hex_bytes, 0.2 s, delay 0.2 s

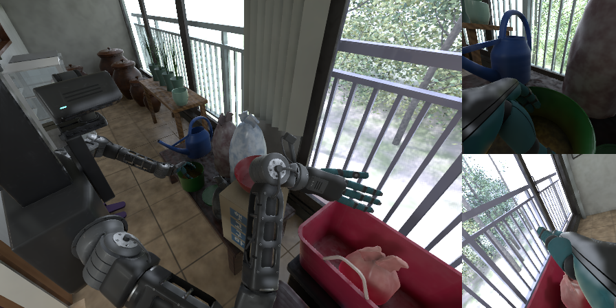R 271 404 406, 60 50 62, 72 0 -69, 28, tips 55 104 75, 27 143 97, 4 150 106, -18 145 97. L -282 905 987, 63 77 5, -4 10 -99, 75, tips 15 -2 124, 21 -91 125, 4 -92 125, -12 -93 121. Base. Camera 1002, -2 61 79, 100 4 0

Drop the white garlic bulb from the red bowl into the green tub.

800800800800800800B5E8008008008008008008008008008008008008B17E76C980080080037C800800800800800800800800800800800800800800800
